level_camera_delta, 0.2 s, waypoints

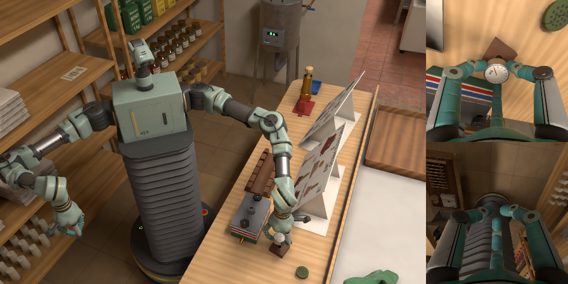R -552 1096 765, 0 100 0, -66 0 75, 14, tips 0 -15 147, 13 8 147, -13 8 146. L 188 1204 787, 0 100 -1, 44 -1 -90, 37, tips 0 25 146, 23 -13 146, -24 -14 146. Base. Camera 1278, -4 67 74, 100 5 0

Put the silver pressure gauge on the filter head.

R500500500500500500501t500500500i500500500m500500500 L478464527500446500485t500484493i480511490m520513490 B500500500
